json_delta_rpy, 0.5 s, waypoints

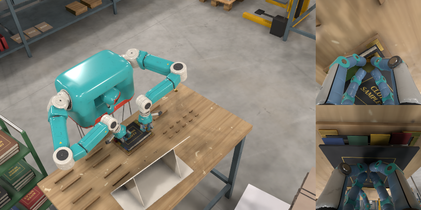R 311 -59 56, 2 41 -91, -72 64 27, 9, tips 0 -11 123, 12 0 123, 0 11 123, -12 0 123. L 351 68 58, -1 0 -100, 98 18 -1, 16, tips 0 15 122, 15 0 121, 0 -15 122, -15 0 122. Base. Camera 1316 -731 1494, -52 48 -71, 71 70 -4

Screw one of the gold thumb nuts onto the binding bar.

{"right": {"position": {"x": -0.5, "y": -0.3, "z": -4.5}, "rotation": {"roll": -0.1, "pitch": 0.2, "yaw": -0.1}, "grip": 0.12, "thumb": {"thumb_x": 0.0, "thumb_y": -4.8, "thumb_z": 2.5}, "index": {"index_x": 6.0, "index_y": 0.0, "index_z": 2.4}, "middle": {"middle_x": 0.0, "middle_y": 0.0, "middle_z": 0.6}, "ring": {"ring_x": 0.3, "ring_y": 0.0, "ring_z": 0.2}}, "left": {"position": {"x": 0.2, "y": 0.7, "z": -0.2}, "rotation": {"roll": -0.4, "pitch": 0.1, "yaw": -58.2}, "grip": 0.02, "thumb": {"thumb_x": 0.0, "thumb_y": -15.6, "thumb_z": -8.6}, "index": {"index_x": -18.4, "index_y": 1.0, "index_z": -10.4}, "middle": {"middle_x": 0.0, "middle_y": 21.2, "middle_z": -12.8}, "ring": {"ring_x": 21.5, "ring_y": 1.0, "ring_z": -13.0}}}
